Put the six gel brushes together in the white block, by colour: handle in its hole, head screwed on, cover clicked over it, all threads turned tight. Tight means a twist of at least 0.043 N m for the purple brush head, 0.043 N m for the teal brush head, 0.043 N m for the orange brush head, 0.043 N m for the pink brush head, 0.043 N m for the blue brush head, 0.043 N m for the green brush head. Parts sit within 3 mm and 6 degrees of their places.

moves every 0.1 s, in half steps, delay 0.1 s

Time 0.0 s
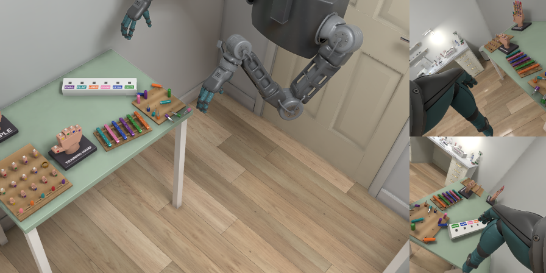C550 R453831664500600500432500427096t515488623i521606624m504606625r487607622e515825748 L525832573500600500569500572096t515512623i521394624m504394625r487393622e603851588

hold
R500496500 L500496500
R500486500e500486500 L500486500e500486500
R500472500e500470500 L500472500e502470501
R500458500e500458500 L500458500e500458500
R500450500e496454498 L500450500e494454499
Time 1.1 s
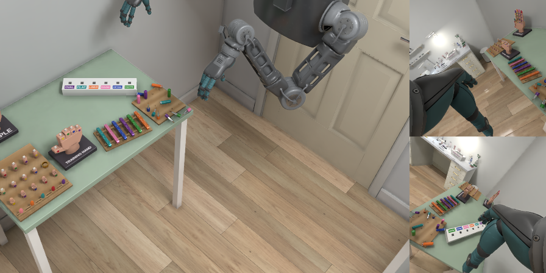C550 R453814664500600500432500427096t515488623i521606624m504606625r487607622e514810748 L525815573500600500569500572096t515512623i521394624m504394625r487393622e602836588

R500460500e502458501 L500460500e503458499
R500458500e502458501 L500458500e500458500
R500458500e500458500 L500458500e500458500
R500458500e500458500 L500458500e502458501
R500460500e502458501 L500460500e502458501
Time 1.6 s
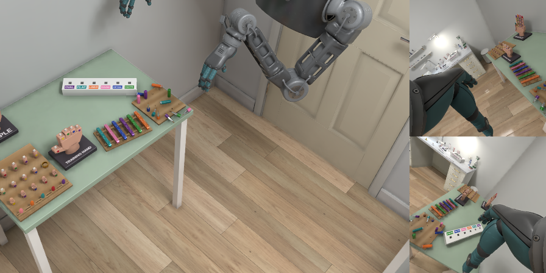C550 R452803664500600500432500427096t515488623i521606624m504606625r487607622e514799748 L525804573500600500569500572096t515512623i521394624m504394625r487393622e602825588

R500468500e506460501 L500466500e506462501
R500480500e506470501 L500480500e508472501
hold
hold
hold
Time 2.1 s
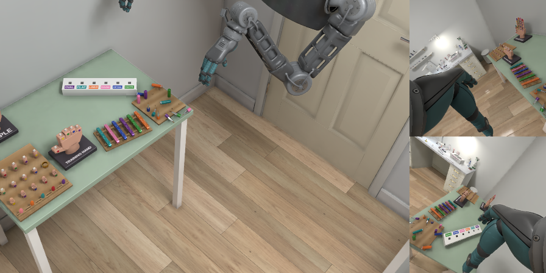C550 R452798664500600500432500427096t515488623i521606624m504606625r487607622e515791748 L525799573500600500569500572096t515512623i521394624m504394625r487393622e603817588

R500496500 L500496500
hold
B500500503
B500500515
B500500533
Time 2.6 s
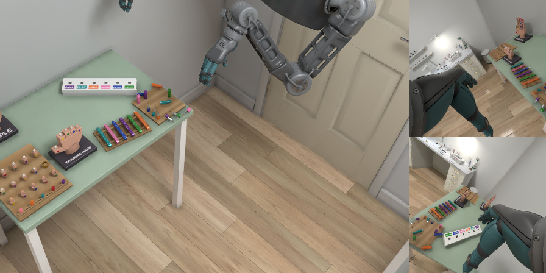C550 R452797663500600500432500427096t515488623i521606624m504606625r487607622e514791748 L525798572500600500569500572096t515512623i521394624m504394625r487393622e603817588

B500500550
B500500558
B500500556
B500500545
B500500526
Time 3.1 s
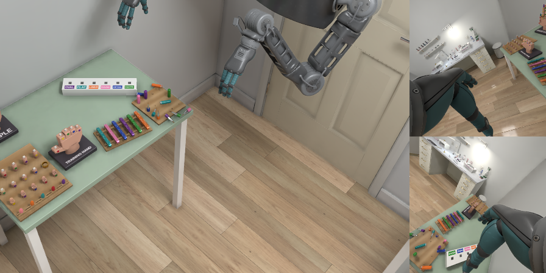C550 R453797636500600500446500416096t515488623i521606624m504606625r487607622e500791732 L541798559500600500555500583096t515512623i521394624m504394625r487393622e614817589

hold
hold
hold
hold
hold
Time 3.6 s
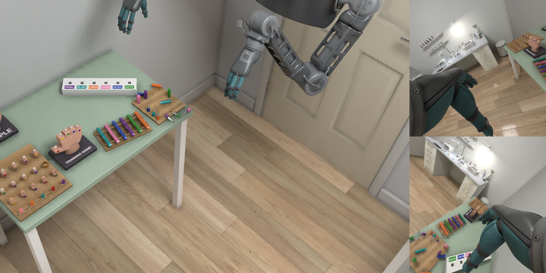C550 R454797632500600500448500414096t515488623i521606624m504606625r487607622e497791727 L544798558500600500553500585096t515512623i521394624m504394625r487393622e617817589

hold
Ri499500500m500493500r500499500
Ri497500500m500467494r500480501
Ri495500500m501444473r501448487
Ri495500500m502448456r502437457
Rm501470460r502456447
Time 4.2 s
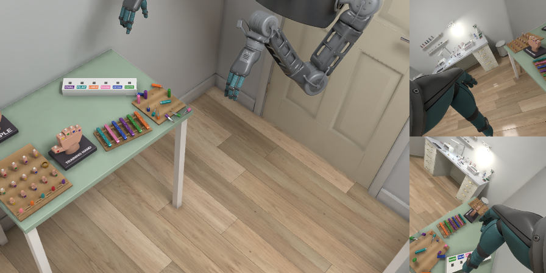C550 R454797632500600500448500414080t515488623i517605624m505561611r488570618e497791727 L544798558500600500553500585096t515512623i521394624m504394625r487393622e617817589

Rr502484459
Rm501498492r501498485
Rm501499494r500500494
Rr500500497
R496498489497504497500t500511502i500483502m500500497
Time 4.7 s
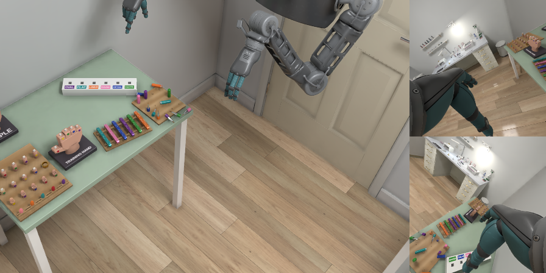C550 R454797632500600500448500414072t515488623i515605624m506543576r490540568e497791727 L544798558500600500553500585096t515512623i521394624m504394625r487393622e617817589

R488492473491510490500
R480494456485516485500t500512501i500485501
R475508443479520482500t500510500i500490500
R475532439476524481500t500509500i500489500
R475556439475524482500t500510500i500489500
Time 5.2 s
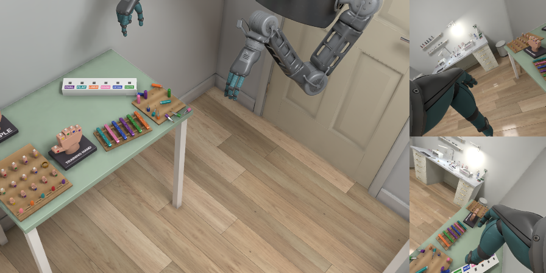C550 R450798622511599488438497421046t515503625i515585626m506543574r490540566e493790723 L544798558500600500553500585096t515512623i521394624m504394625r487393622e617817589

R477576444478522486500t500510500i500489500
R482592453480518487500t500509500i500488500
R486602461482516490500t500509500i500487500e528542486
R490608469486514492500t500509500i500493500
R492610474489512495500t500510499i500495499
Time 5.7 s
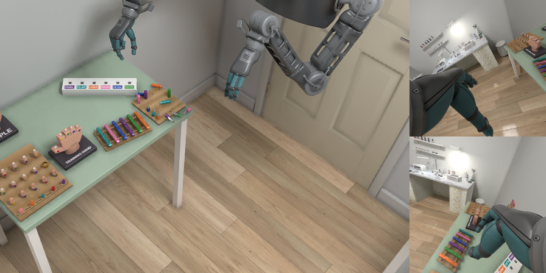C550 R445819608519593468425493434023t515517625i515567626m506543574r490540566e496798718 L544798558500600500553500585096t515512623i521394624m504394625r487393622e617817589

R492612479491508496500t500512499
R495612482493506497500t500505499i501491498m500500499
R495610487493506497500t502520494i504476491m500500497r500500498
R496610489495506498500t500503500i500500501m500501500r500501500
R499612493496504498500t501517495i501489496m500500499r500500499
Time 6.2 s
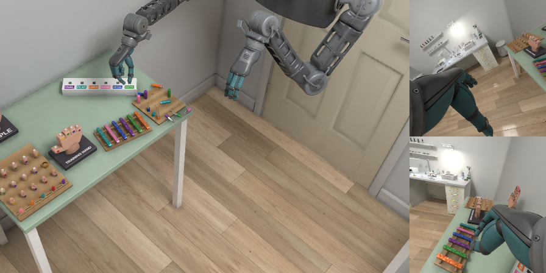C550 R443848603521589460420492440000t516534622i518550621m506543573r490540565e503808713 L544798558500600500553500585096t515512623i521394624m504394625r487393622e617817589

R499606493496504500500t499494503i497514505m500500502r500500501
R498596495
R499576497498502499500i498511503
R499554497
R498532499
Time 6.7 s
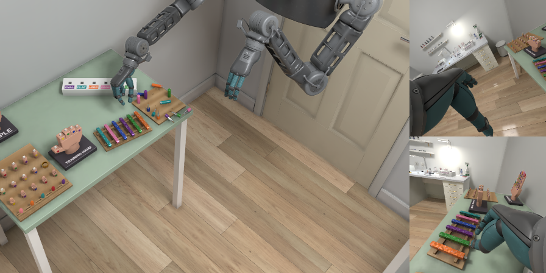C550 R443872601521588457419491442007t515531624i515562626m506544574r490540566e508814707 L544798558500600500553500585096t515512623i521394624m504394625r487393622e617817589

R500514500
hold
hold
hold
R505510489
R510520476500502500500
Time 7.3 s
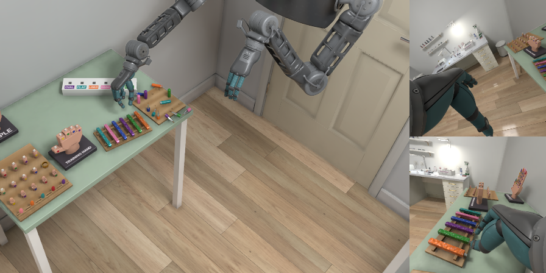C550 R443875601520588457419491442008t515530625i515563626m506544575r490540566e508815705 L544798558500600500553500585096t515512623i521394624m504394625r487393622e617817589

R514526469
R515524472
R507524484
R502524495499500502500
R500520500
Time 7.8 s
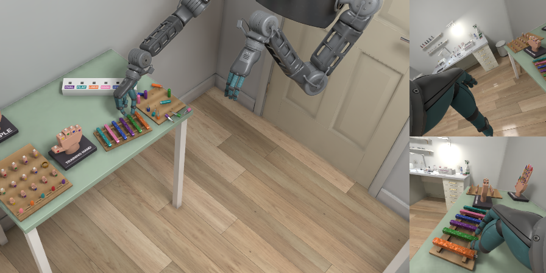C550 R445881595520588457418491443008t515530625i515563626m506544575r490540566e510818699 L544798558500600500553500585096t515512623i521394624m504394625r487393622e617817589

R502514501
R500506500
hold
hold
Rt500506500i501494500
hold
